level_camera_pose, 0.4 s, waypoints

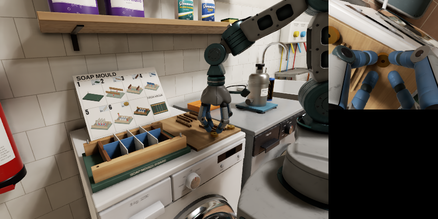R 174 271 601, 0 100 0, -95 0 -31, 31, tips 0 -25 158, 25 0 158, 0 25 158, -25 0 158. Base. Camera 327, -2 30 95, 100 7 0
R543568400500600500405500469031t500500500i500500500m500500500r500500500 B500500500

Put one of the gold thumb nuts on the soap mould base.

R543574401500600500405500469038t500497500i503500500m500503500r497500500
